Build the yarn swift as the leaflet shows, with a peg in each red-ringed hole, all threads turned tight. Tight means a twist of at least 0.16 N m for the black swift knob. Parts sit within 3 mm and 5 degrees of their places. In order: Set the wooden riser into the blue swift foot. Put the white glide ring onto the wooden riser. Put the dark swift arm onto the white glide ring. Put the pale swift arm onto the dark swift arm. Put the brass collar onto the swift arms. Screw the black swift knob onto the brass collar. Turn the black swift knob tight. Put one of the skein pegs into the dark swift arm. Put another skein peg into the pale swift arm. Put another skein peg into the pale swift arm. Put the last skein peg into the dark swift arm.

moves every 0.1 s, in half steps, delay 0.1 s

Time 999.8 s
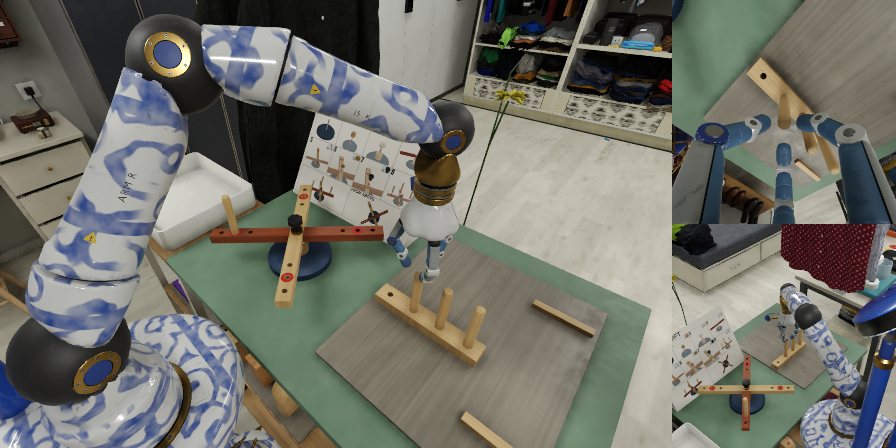C539 R536611353500600500590500455033t500475646i521512647m479512646e461521342

R500552500
R501546499
R499532499
R499520499
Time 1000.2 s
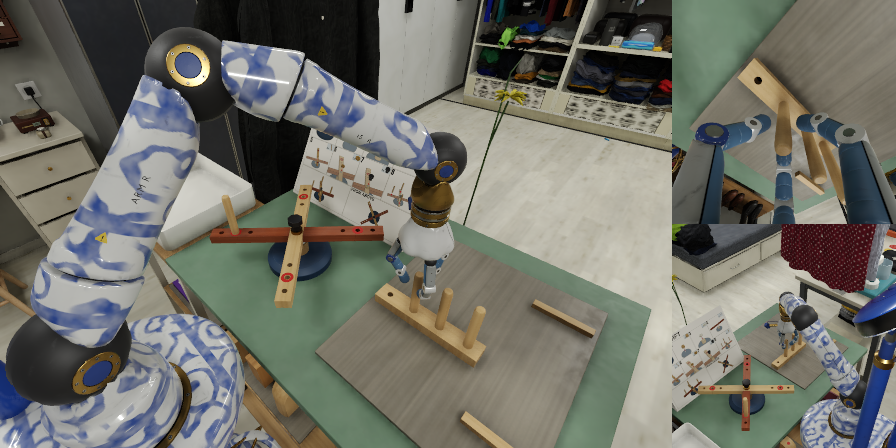C539 R537620352500600499589500455033t500475646i521512647m479512646e463524344

R500508500
hold
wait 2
Rt500504500i496498500m504498500
hold
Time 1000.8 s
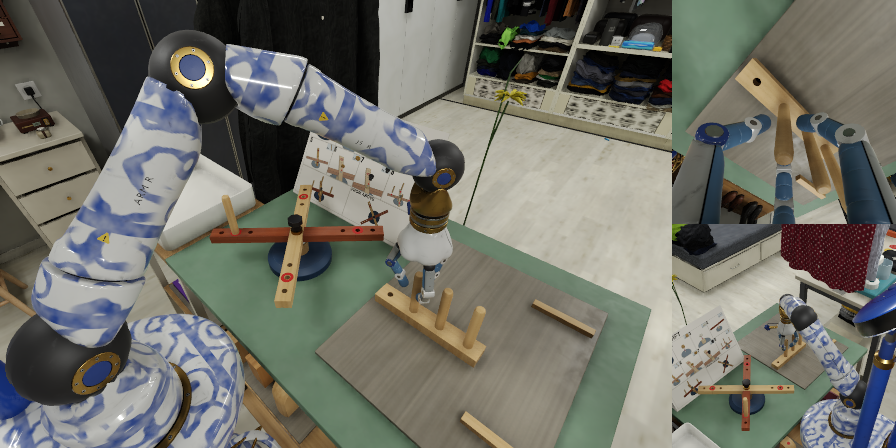C539 R536622352500600499590499455032t500476646i520512647m479512646e463524344

Rt500504500i496498500m504498500
Rt500504500i496497500m504498500
Rt500504500i496497500m504498500
Rt500504500i496497500m504498500
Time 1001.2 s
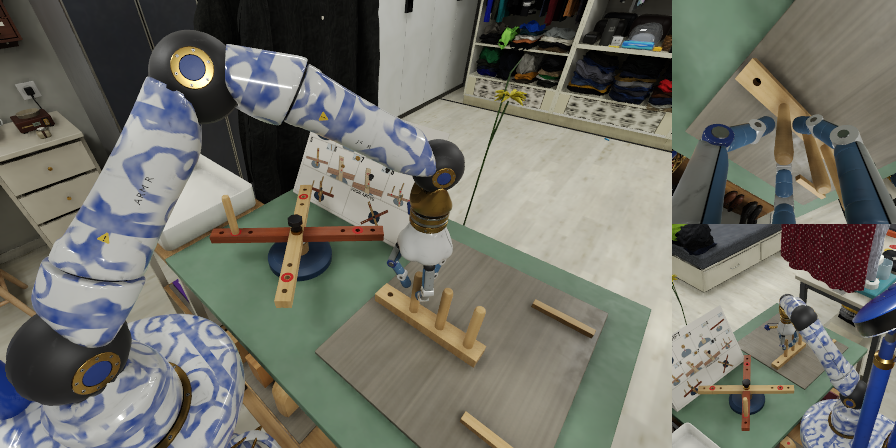C539 R536622352500600499590500455020t500482646i515509647m484509647e463524344

Rt500504500i495498500m504497500
Rt500504500i495498500m504497500
Rt500499500i498499499m501499499
Rt500503498i494496496m506497496
